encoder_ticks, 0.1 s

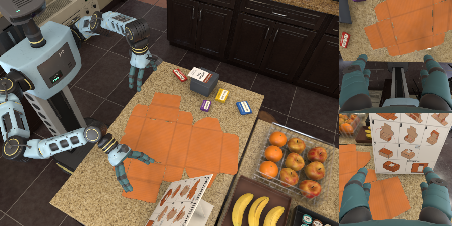R joints 73 42 -61 85 -146 66 -48, 719 -271 1014, 82 -13 -55, -8 -99 10, 112, tips 19 -66 131, 19 66 131, -19 66 131, -19 -66 131. L joints 125 -9 -128 21 -38 109 -63, 558 57 1151, 0 0 -100, 0 -100 0, 112, tips 19 66 131, 19 -66 131, -19 -66 131, -19 66 131. Torso joints 624. Base. Camera 997 -545 1883, -28 53 -80, 89 46 -1
2880,2526,1355,3017,389,2805,1507,112,19,-66,131,19,66,131,-19,66,131,-19,-66,131,3476,1941,586,2286,1617,3289,1331,112,19,66,131,19,-66,131,-19,-66,131,-19,66,131,624,0,0,2048

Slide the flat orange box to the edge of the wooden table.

2879,2503,1348,2979,380,2786,1503,101,19,-54,131,19,54,131,-19,54,131,-19,-54,131,3537,2049,580,2523,1602,3139,1397,101,19,54,131,19,-54,131,-19,-54,131,-19,54,131,624,0,0,2048
